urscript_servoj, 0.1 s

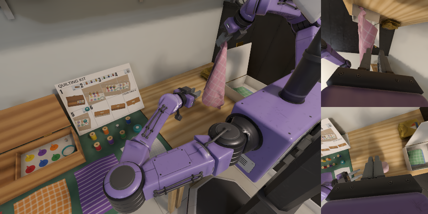R joints 141 29 95 108 -31 -125 -52, 397 -52 457, 59 -5 -81, -8 -100 0, 6. L joints 84 87 91 144 -29 -26 -55, 372 77 253, 24 -94 -24, 97 25 0, 22. Torso joints 692. Base. Camera -65 541 717, 64 -38 -67, -53 -85 -2
servoj([2.4552, 0.5144, 1.6569, 1.8857, -0.5365, -2.1773, -0.9136]) # right
rq_move(240) # right
servoj([1.4650, 1.5223, 1.5831, 2.5053, -0.5068, -0.4457, -0.9661]) # left
rq_move(194) # left
set_torso([0.692])
set_base([0.000, 0.000, 0.0000])

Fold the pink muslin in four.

servoj([2.4561, 0.5143, 1.6574, 1.8861, -0.5353, -2.1772, -0.9133]) # right
rq_move(242) # right
servoj([1.4777, 1.4353, 1.5529, 2.4916, -0.6417, -0.3668, -0.8790]) # left
set_base([0.000, 0.000, -0.0001])
